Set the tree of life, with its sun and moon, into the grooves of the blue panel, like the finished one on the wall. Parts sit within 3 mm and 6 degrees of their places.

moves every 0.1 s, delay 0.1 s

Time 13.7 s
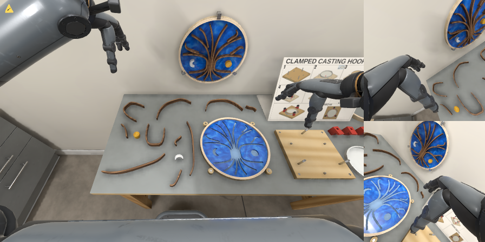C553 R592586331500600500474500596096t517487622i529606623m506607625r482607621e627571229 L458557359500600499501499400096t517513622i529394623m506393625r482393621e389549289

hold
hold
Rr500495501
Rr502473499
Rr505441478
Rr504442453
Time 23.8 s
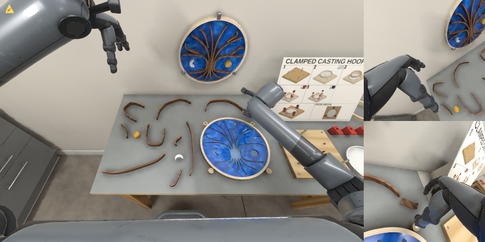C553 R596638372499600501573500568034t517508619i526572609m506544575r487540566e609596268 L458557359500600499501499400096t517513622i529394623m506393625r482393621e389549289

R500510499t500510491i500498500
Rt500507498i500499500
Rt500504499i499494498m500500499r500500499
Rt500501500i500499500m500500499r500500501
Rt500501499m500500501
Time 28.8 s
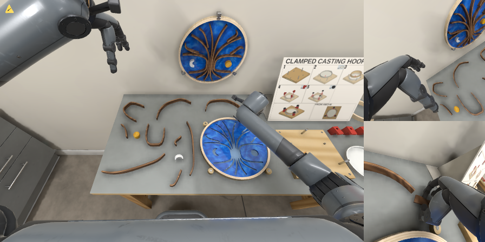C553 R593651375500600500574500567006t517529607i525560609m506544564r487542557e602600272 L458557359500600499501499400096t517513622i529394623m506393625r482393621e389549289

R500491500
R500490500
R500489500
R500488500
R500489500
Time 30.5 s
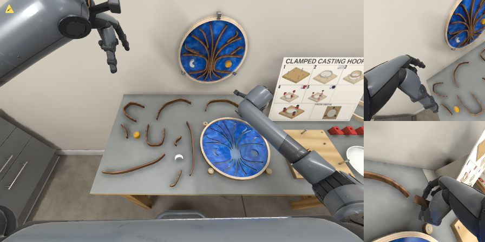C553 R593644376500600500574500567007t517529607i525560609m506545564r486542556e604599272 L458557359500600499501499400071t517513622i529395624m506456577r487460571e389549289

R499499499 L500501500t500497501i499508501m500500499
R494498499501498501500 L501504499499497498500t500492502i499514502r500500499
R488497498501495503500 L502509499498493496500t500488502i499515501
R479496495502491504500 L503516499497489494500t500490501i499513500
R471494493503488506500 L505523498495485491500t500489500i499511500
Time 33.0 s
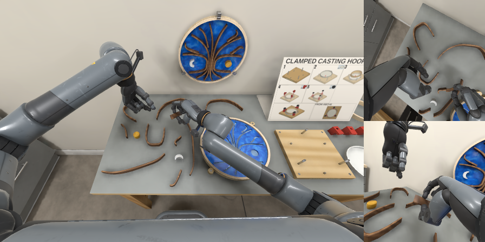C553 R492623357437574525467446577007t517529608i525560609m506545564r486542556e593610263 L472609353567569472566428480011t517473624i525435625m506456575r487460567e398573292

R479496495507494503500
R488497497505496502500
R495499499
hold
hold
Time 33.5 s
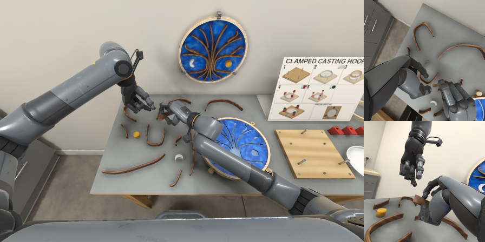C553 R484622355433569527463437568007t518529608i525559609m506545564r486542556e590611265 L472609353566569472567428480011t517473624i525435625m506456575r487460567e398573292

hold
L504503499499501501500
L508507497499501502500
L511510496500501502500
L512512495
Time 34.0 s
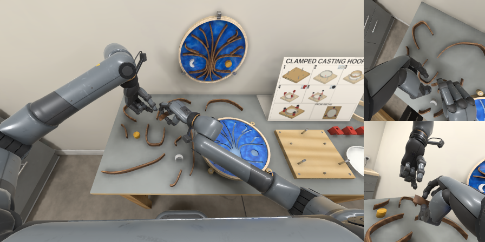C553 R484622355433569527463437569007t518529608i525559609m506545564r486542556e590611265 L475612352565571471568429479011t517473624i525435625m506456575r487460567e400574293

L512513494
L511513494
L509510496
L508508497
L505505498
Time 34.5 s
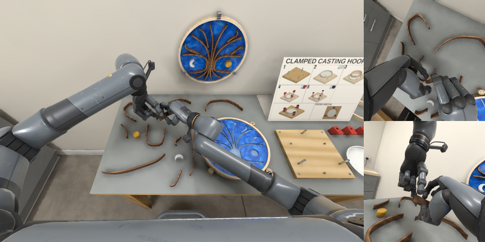C553 R484622355433569527463437569007t518529608i525559609m506545564r486542556e590611265 L481618349564571471568430479011t517473624i525435625m506456575r487460567e402578294

L502503499
L501501499
hold
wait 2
Lt500495500i500504500
hold
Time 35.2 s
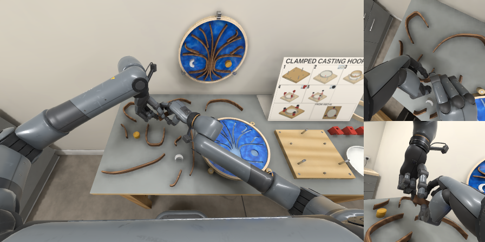C553 R484622355433569527463437569007t518529608i525559609m506545564r486542556e590611265 L481619349564571471568430479010t517472624i525436625m506456575r487460567e402578293

Lt500495500i500504500
Lt500496500i500504500
Lt500496500i500504500
Lt500496500i500504500
Lt500496500i500505500
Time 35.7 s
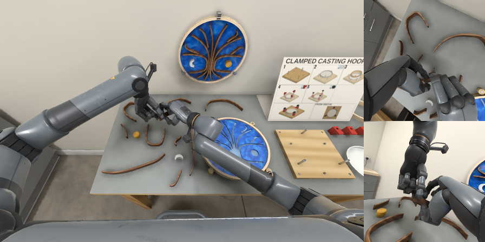C553 R484622355433569527463437569007t518529608i525559609m506545564r486542556e590611265 L481619349564571471568430479000t517465624i525441625m506456575r487460567e402578293

Lt500496500i500499500
Lt500496500
Lt500497499i499505499
Lt501490496i498516495m500500498r500500498
Lt502482492i498523490m500500497r500500497
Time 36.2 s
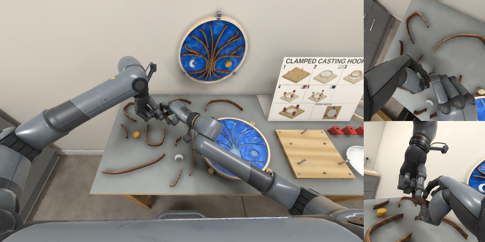C553 R484622355433569527463437569007t517529608i525559609m506545564r486542556e590611265 L481619349564571471568430479000t517461624i524442625m506456575r487460567e402578293

Lt503478490i498523488m500500497
Li498522489m500500497r500500497
Lt505479491m500500497r500500497
Lm500500497
Lm500500497r500500497
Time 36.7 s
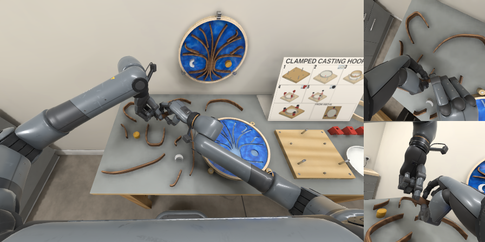C553 R484621355433569527463437569006t518529608i525559608m506545564r486542556e590611265 L481619349564571471568430479000t515459622i524445625m506456570r487459561e402578293

hold
Li498522489m500500497r500499497
hold
Rt500504498i500498499 Lm500500497r500499498
Rt500502499i500499500
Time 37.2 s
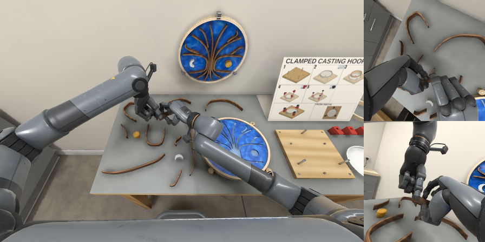C553 R484621355433569527463437569006t518529607i525559608m506545564r486542556e590611265 L481619349564571471568430479000t515460622i524445625m506456566r487459558e402578293

Rt500500501i500499500
Rt500499500i500501500 Lt506480491m500499499r500499499
Rt500498500
Rt500497501i500502500
Rt500496501i500503500
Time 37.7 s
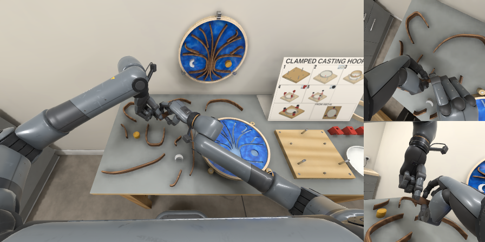C553 R484621355433569527463437569008t517528607i525560608m506545564r486542556e590611265 L481619349564571471568430479000t515459622i524445625m506455564r486457556e402578293

Rt500492501i501510500m500500502r500499504
Rt500492500i501508500m500499508r500498506
Rt500497499m500499507r500498507
Rt500502499m500498509r500499505
Rm500499508r500500504
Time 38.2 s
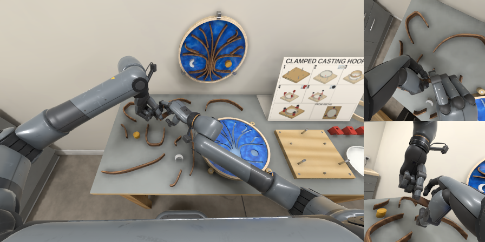C553 R484622355433569527463437569020t517520608i526569609m506544570r487540563e590611265 L481619349564571471568430479000t516459622i524445625m506455564r486457556e402578294

Rm500501507
R500500500m500503506r500500502
R501499499m500502505
R504497499m500501503
R506494498m500501501
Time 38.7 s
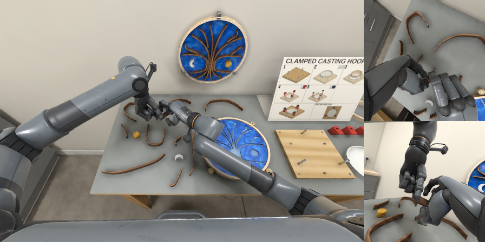C553 R484621355433569527463437569018t517523607i526569609m506544580r487540567e590611265 L481619349564571471568430479000t516459622i524444625m506455564r486457556e402578294

R510490496
R514486495m500501499 Lt506481492i498523488
R517482494m500499497
R519480492m500499496
R518481492m500499496
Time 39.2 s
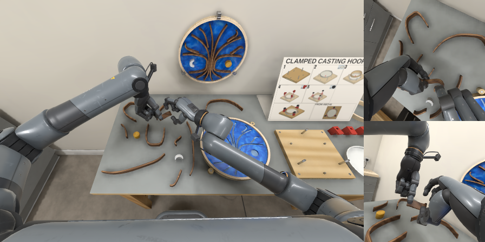C553 R492614352433569527463437569018t517523607i526569609m506545578r487540567e597607264 L481619349564571471568430479000t514458622i524445624m506455564r486457556e402578293

R515484494e519485499
R510489496
R504495498
hold
Lt509482493i498523488
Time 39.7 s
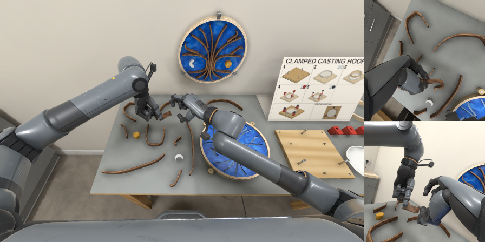C553 R497608349433569527463437569018t517523607i526569609m506544575r487540567e605601262 L481619349564571471568430479000t514458622i524445624m506455564r486457556e402578293

hold
R503500500 L501501501501500501500
R509500500498501498500 L504503502503499503500
R517499499496502496500 L507506504506498506500
R527499499495502494500 L511510507510497510500
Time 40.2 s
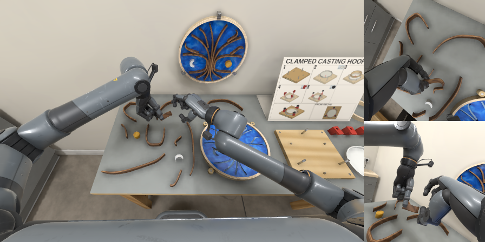C553 R501608349435572526462441571018t517523607i526569609m506544575r487540567e609598262 L483620350561575475571434477000t515459622i524445624m506455564r486457556e404578295

R537499499494503492500 L515513511515496514500
R545498499493505491500 L519517513518495517500
R548499499491506490500 L520519513520495518500
R549499499491505489500 L520520513520495519500
R549498499492505488500 L518519513519495517500
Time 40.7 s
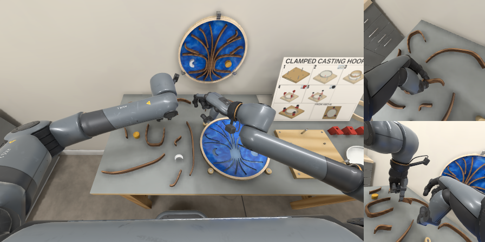C553 R526608348451585519460459582018t517523607i526569609m506544575r487540567e625574259 L491630358535593508589469467000t515459622i524445624m506455564r486457556e417581303

R549498499492506488500 L515517511516496514500
R548499499493506488500 L511512507512497510500e524501509
R548499499493506488500 L507507505509498507500
R547498499493506488500 L504509503505499504500
R547499499493506488500 L501515501
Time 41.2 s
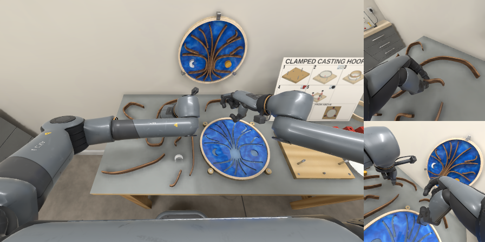C553 R551608347471595511462478590018t517523607i526569609m506544575r487540567e631548254 L496636363518594529594492467000t515459622i524445624m506455564r486457556e428582307

R548499499494506488500 L500518500
R548499499494506488500 L499517499
R544499499494506489500 L500512499t509481492i498524488
R537500499496505490500 L500505500
R528500499497504492500
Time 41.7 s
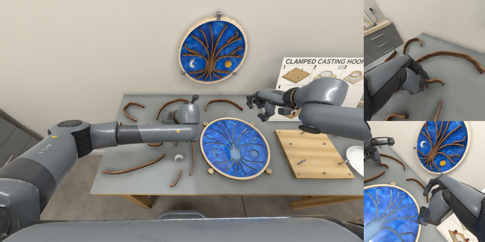C553 R579608346494600502471496596018t517523607i526569609m506544575r487540567e626522250 L497644363518594529594492467000t515459622i524446625m506455564r486457556e430585305

R519500499498503495500
R510500499499501497500
hold
hold
R500500500
hold
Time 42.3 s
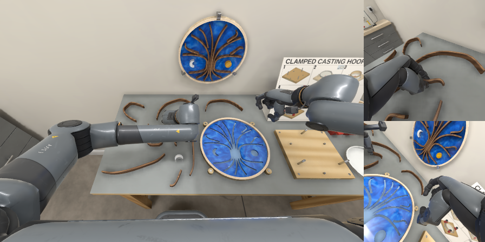C553 R585608346499600500473500596018t517523607i526569609m506544575r487540567e625520249 L497644363518594529594492467000t515459622i524446625m506455564r486457556e430585305

L500501500
L500502500t510481492i498524487
L500503499
L500503500
L500503500
L500503500
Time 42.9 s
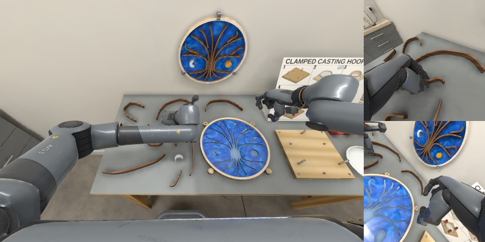C553 R585608346499600500473500596018t517523607i526569609m506544575r487540567e625520249 L497646363518594529594492467000t517460623i524446625m506455564r486457556e430586305

L500503500
L500503500
L500503499
L499503499
L500500500
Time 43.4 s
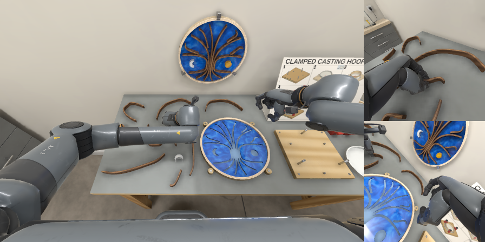C553 R585608346499600500473500596018t517523607i526569609m506544575r487540567e625520249 L497647363518594530594492467000t517460623i524446625m506455564r486457556e430586305

hold
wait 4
Lt506485494i498520490
L499500500t502494498i499508497
Lt500501500i500499500
hold
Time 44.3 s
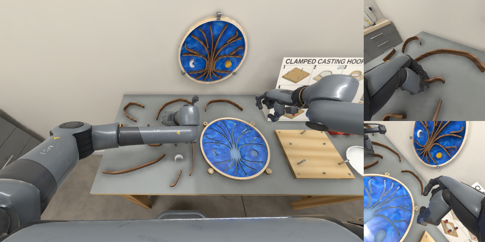C553 R585608346499600500473500596018t517523607i526569609m506544575r487540567e625520249 L497647363518594529594492467000t516461623i524446625m506455564r486457556e430586305

Lt501501500i500498500
Lt501502500i500498500
Lt501505500i501495500m500500501r500500501
Lt501510500i501492499m500501505r500501505
Lt500508501i501493500m500500506
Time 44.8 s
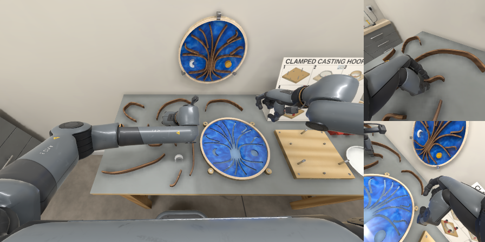C553 R585608346499600500473500596018t517523607i526569609m506544575r487540567e625520249 L497647363518594529594492467001t517465623i525440625m506455564r486457557e430586305

Li500496500m500500506r500501505
Lm500500506r500501505
Lr500501505
L500499500m500501503
L500494499
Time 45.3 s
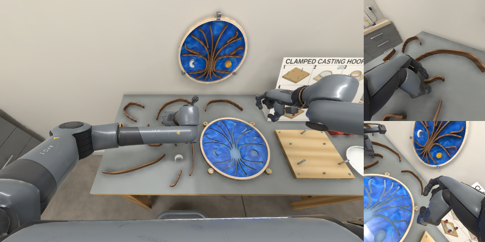C553 R585608346499600500473500596018t517523607i526569609m506544575r487540567e625520249 L497647363518594529594492467011t517472624i525435625m506456573r487459565e430586305

L500487499m500500501
L499481498495500503500
L499478496489500507500
L500481494485500509500
L499486493483500510500e517488511
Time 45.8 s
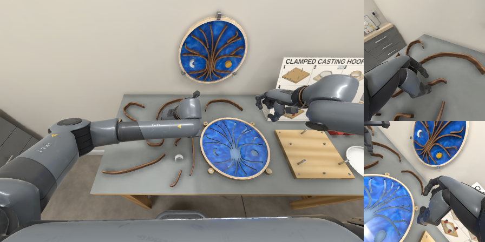C553 R585608346499600500473500596018t517523607i526569609m506544575r487540567e626520249 L496639362513597522594495467010t517472624i525435625m506456575r487459566e432584307

L499490495486500508500e514484512
L499493497491500506500e509480512
L499497498495500503500e505486508
hold
hold
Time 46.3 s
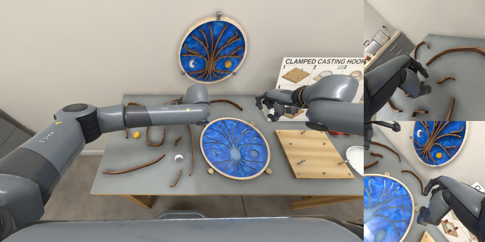C553 R585609346499600500473500596018t517523607i526569609m506544575r487540567e625520249 L495634358500600500595500468010t517472624i525435625m506456575r487459566e437576312

hold
Rt500500501i500501502
Rt500496507i500508510m500500510
Rt499484514i502521515m500508529
Rt499471514i502527512m500534545
Rt500472507i502526504m500555537
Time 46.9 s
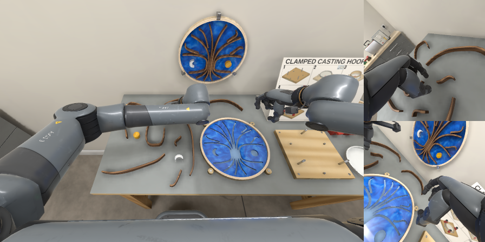C553 R585609346499600500473500596049t516507622i528591624m506553606r487540567e625520249 L495634358500600500595500468010t517472624i525435625m506456575r487459566e437576312

Rt501480500m500549519
Rm500531503
Rm500514499
Rt500499500
Rm500503500
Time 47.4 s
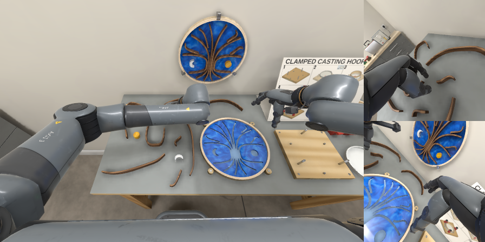C553 R585609346499600500473500596096t517487622i529606624m506605624r487540567e625520249 L495634358500600500595500468010t517472624i525435625m506456575r487459566e437576312

R498500500500499500500t500511502i500496501m500494500 L499497499
R492502502500498500500i499491501m500488500 L497491499500501500500e496492503
R483504505500495500500t500513501i499489501m500487500 L492485498500504500500e487483505
R472506508500491501500t500509500i499488500m500487500 L483482497500510500500e473472504
R463509510501489501500i499489500m500487500 L473483495500517500500e461462501
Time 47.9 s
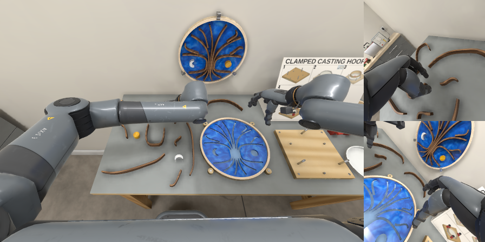C553 R579610348499600500467500594079t517499624i528595625m506594624r487540567e627525251 L492630358500600501593500464010t517472624i525435625m506456575r487459566e434572313

R455510512501487501500i499489500m500488501 L463487493500522500500e451464492
R450511513501485501500t500503498i499489500m500488500 L457492491499524500500e445473481
R448511514501484500500t500508500i499489500m500488500 L456494492499525500500e446478473
R448512514501484501500t500512500i499488500m500488500 L456495492500525500500e447482465
R449512514501484501500t499512500i499488500m500488500 L457494491500525500500
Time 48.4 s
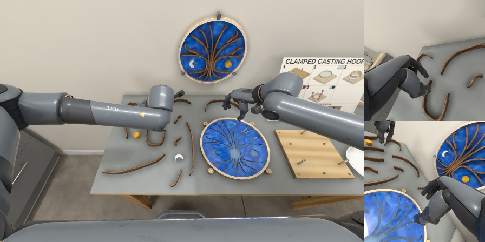C553 R554616355497600500443498582051t517508624i526577625m506574625r487540567e628557265 L471624354500600500569500428010t517472624i525435625m506456575r487459566e408556307

R450513513501485501500t500511500i499488500m500493500 L457494491500525500500
R450512513501485501500t500510500i499494500m500494500 L457494491500525500500
R450512513501485501500t500511500i500495500 L456495491500525500500
R450511514502485501500m500499500 L456494492500525500500
R450512514502484501500t500505499i500495499m500496499r500500499 L456494492500525500500
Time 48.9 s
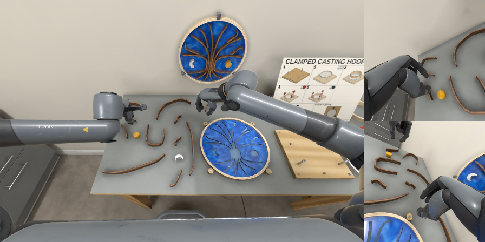C553 R526623363496600501421496561022t517525624i525564625m506563625r487540567e615573285 L447622349500600499527499404010t517472624i525435625m506456575r487459566e384543280

R451512513502485501500t500501500i500499500m500499500r500500501 L457495491500525500500
R454513512501486501500t500501500m500499500r500500501 L459495491500524500500
R461515511501488501500t500507499i500498499m500497499r500500499 L464495493500521500500
R471516508501491501500t500503500i500501500m500501500r500500499 L471496495500517499500
R484515505501495501500 L481497497500512499500
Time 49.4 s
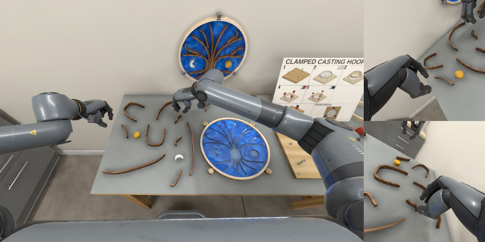C553 R501631369494600501408494538012t517532623i525561624m506560624r487540566e595579301 L426619345500600499484499401010t517472624i525435625m506456575r487459566e378530254

R494511502501498501500 L490498498500507500500
R499506500
Re501498501
hold
R500499501 L500500500
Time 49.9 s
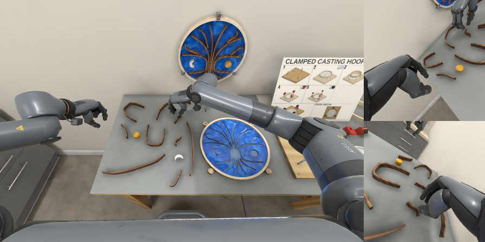C553 R498635370493600502407493535015t517531623i525563625m506563625r487540566e590581303 L421618344501600499475499403010t517472624i525435625m506456575r487459566e378527250

R500501500
R500505499
R501510499
R501515499
R500517499500500501500
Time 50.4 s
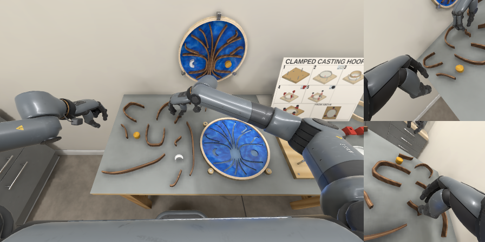C553 R498639370493600502407493535015t517531623i525563625m506563625r487540566e590582303 L421618344501600499475499403010t517472624i525435625m506456575r487459566e378527250

R499515499
R500512500
R500508500
R500504500
hold
